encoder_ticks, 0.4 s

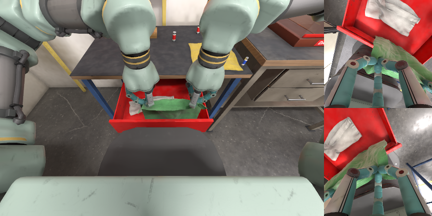R joints 122 32 -97 131 -94 99 34, 338 -119 886, 1 0 -100, -87 -50 -1, 3, tips 0 -9 144, 7 5 143, -8 6 143. L joints 107 22 -79 126 -107 115 37, 337 47 886, 0 0 -100, 87 -50 0, 0, tips 0 7 144, 10 -6 144, -5 -3 143. Torso joints 161. Base. Head 0 55. Camera 105 -9 1186, 56 1 -83, 0 -100 -1
3434,2418,946,3534,980,3169,2439,3,0,-9,144,7,5,143,-8,6,143,3262,2303,1145,3482,834,3361,2474,0,0,7,144,10,-6,144,-5,-3,143,161,0,0,2048,2047,2674

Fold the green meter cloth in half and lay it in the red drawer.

3394,2415,911,3519,931,3145,2433,0,0,2,139,-4,-2,135,2,-1,136,3230,2310,1102,3467,792,3334,2455,0,0,-4,138,-3,1,136,7,4,135,162,0,0,2048,2047,2674
